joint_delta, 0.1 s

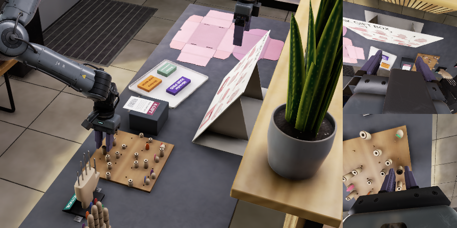R joints -9 60 -38 103 -48 -46 6, 225 -388 46, 0 -12 -99, -100 0 0, 27. L joints 44 -20 -25 66 10 -114 22, 575 -54 377, 0 0 -100, 0 -100 0, 94. Torso joints 630. Base. Camera 821 -1441 1163, -25 73 -63, 94 35 3

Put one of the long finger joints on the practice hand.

R502494496491510500490500 B500500500
